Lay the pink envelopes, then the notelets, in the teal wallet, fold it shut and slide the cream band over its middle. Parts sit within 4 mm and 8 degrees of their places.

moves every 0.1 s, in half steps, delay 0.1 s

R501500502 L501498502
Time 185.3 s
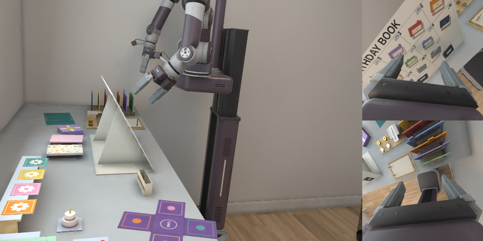C514 R455553706482596481493518598094e500437719 L470557557432573509555542572094e515451577

B503498506
B509493520
B518487537
B525482551
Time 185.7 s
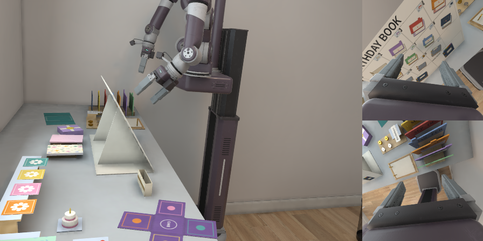C514 R452552704482596480489518598094e497437720 L473557556432573507552542575094e516451578

B529479559
B529479560
B526481553
B519486540
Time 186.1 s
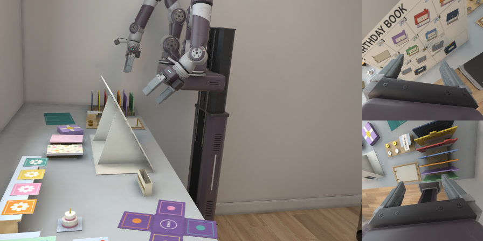C514 R433553697486596477472519594094e477437719 L479557555432573495539542582094e519451583

B510493521
hold
hold
hold
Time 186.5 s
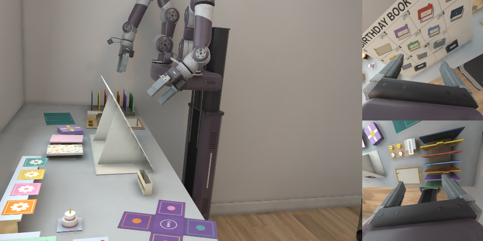C514 R428553693488596476467518593094e468437718 L482557554432573491534542584094e521451585

hold
hold
R490502501500500500492 L495498510502500499460
R484504496501500502500 L493500519504502499460
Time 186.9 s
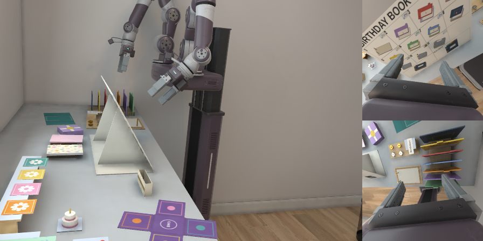C514 R428553693487596476467518593094e468437718 L482557554432573491534541584094e521451585

R466512489500498506500 L485502542507506496460
R441520482498498509500 L476504567510510493460
R420526475497498511500 L465504589514512492460
R408530470498498513500 L460504601518514491482
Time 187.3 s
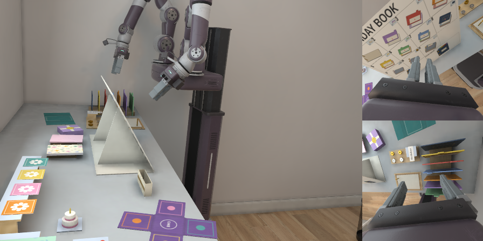C514 R419556690483596476465517592086e461440716 L478558565435576500540535585004e518450587

R404530469498498515500 L460506605520516490500
R404530469498498515500 L460506607520516490500
R406528469498498515500 L460504607521516492500
R406528469499498517500 L462504607521514492500
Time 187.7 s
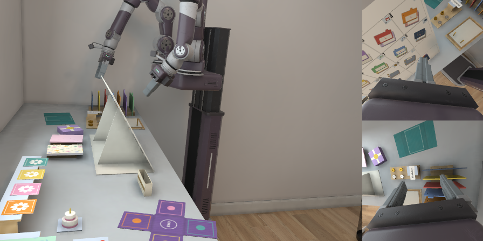C514 R398563683475594475462514591086e448449710 L470560587442580517551519584000e509447593

R403528467499498517500 L460504605521514492500
R404526469496498516500 L456506602519514493500
R406526469496498516500 L447510592515510494500
R406528469498498515500 L437514576511506495500
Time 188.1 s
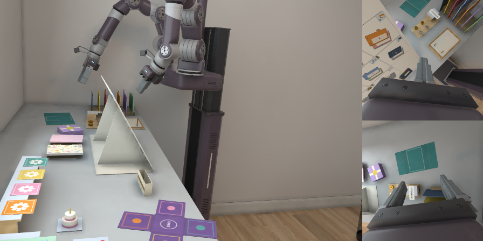C514 R377570675466590474459511591086e436461706 L461562609450580533560504580000e497447597

R410530470498498515500 L422518562505500496500
R419534473499500513500 L411522553502496499500
R440546480501500510500 L407524547500494500500
R458556485502500506500 L409526545500492500500
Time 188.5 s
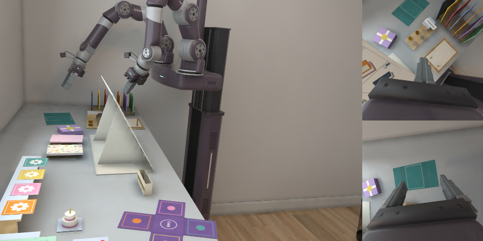C514 R359578669459587473457507590086e425473701 L443567622453581536560499580000e481451605

R472562489502500501500 L406526544500492500500
R479564492504500499500 L406524544498492501500
R483560492504500499500 L408524541498492501500
R488552495504500499500 L409526539498494501500
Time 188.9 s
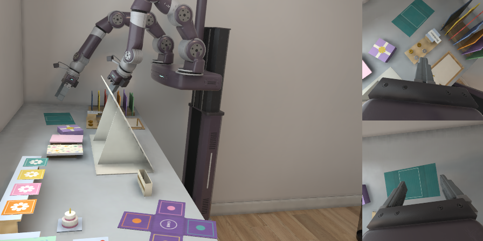C514 R353593667459588476457505590086e417486697 L423573631452582532556500583000e467457615

R493532496 L411528532500494500500
R498516499 L413528523
R500504500 L418530513499496502500
L421532506499496502500
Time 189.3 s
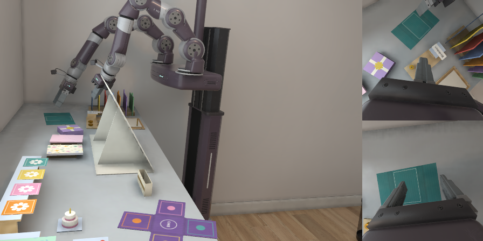C514 R351599666460588477457504590086e413493695 L404580637452582530553499585000e456465623

L420532504
L422532504501496502500
L422532504
L420532502
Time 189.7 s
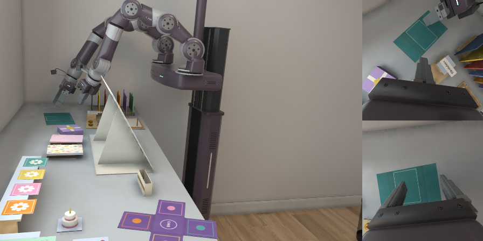C514 R351599666459588477457504590086e414493696 L387588639452582529551499586000e447476625

L421532502499496502500
L421532502
L430528501
L442522500501498502500
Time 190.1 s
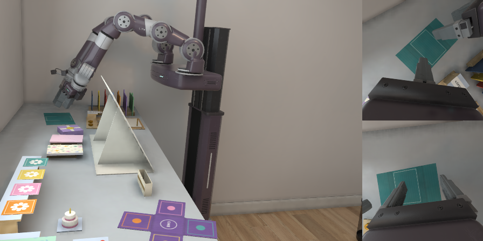C514 R351599666459588477457504590086e414493696 L370595639451583528550500587000e440489626

L461514501
L479506500
hold
hold
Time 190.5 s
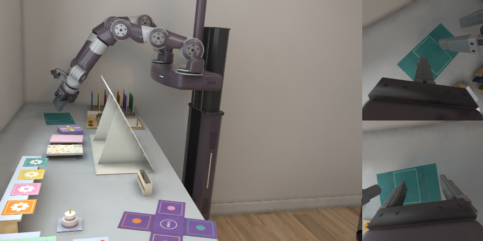C514 R351599666459588477457504590086e414493696 L363598640451582528549500587000e438498627

L502498499
hold
hold
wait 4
R506496500 L506496500
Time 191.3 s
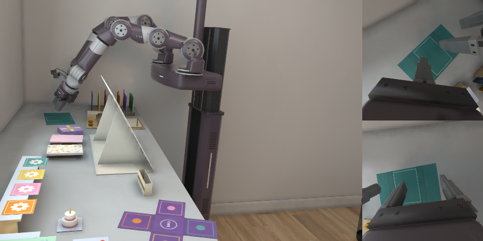C514 R351599666459588477457504590086e414493696 L363598640450582528549500587000e438499627

hold
hold
L504498499
hold
hold
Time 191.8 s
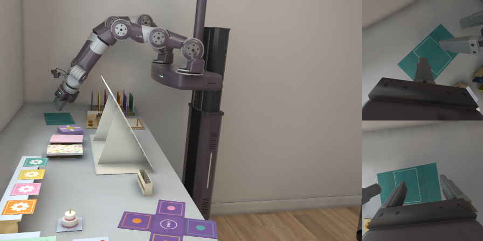C514 R351599666459588477457504590086e414493696 L363598640450582528549500587000e438498627

R502504501 L503502503
R501512504502500501500 L502510506
R500528508 L501524512
R498540509503502503500 L499534519
R498542509 L497538520
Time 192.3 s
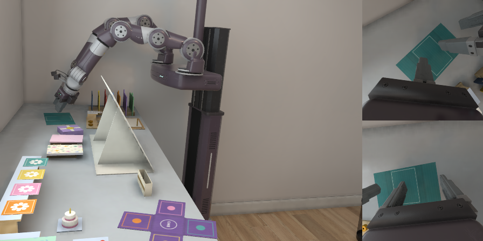C514 R351602667459588478457503590086e413496696 L363601641451582528549500587000e437501628

R500532506502500501500 L501536516500502500500
R503522503 L501528510
R502512499 L502520506
R504506499 L502514501
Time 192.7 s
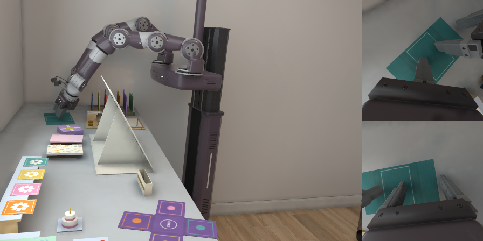C514 R350610668458588479457501590086e413503696 L362609645451582529550500586000e436509630

R502502499 L504510501
L502504499
L502504499
hold
